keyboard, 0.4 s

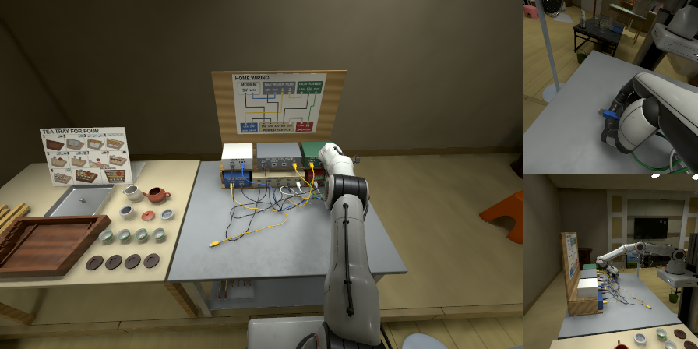R 400 797 619, 31 95 -2, -6 0 -100, 0, tips 25 51 154, 26 81 156, 9 62 94, -14 57 85, -30 58 77. Base. Head -2 42. Camera 794, 0 67 74, 100 0 0

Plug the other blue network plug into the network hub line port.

> r9 s1 k1 q2 z14 thumb -1 -12 2 index -1 13 1 middle 0 0 7 ring 0 0 6 little 0 -4 5
